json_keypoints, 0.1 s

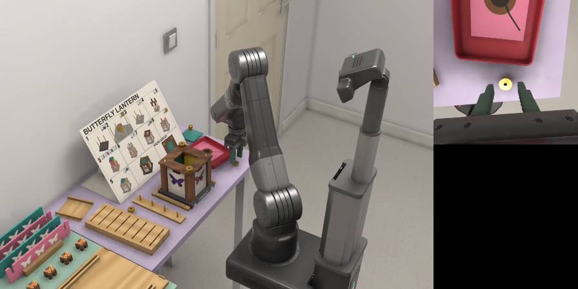R 392 -339 38, 0 0 -100, -2 -100 0, 40. Base. Camera -444 1200 1378, 42 -69 -59, -85 -52 1
{"arm": {"points": [392.2, -339.4, 158.1, 393.0, -308.7, 38.3, 391.7, -368.9, 38.0]}, "base": [0.0, 0.0, 0.000]}

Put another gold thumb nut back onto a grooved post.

{"arm": {"points": [392.6, -338.7, 155.3, 393.0, -308.6, 35.3, 392.2, -368.8, 35.3]}, "base": [-0.1, -0.1, 0.000]}
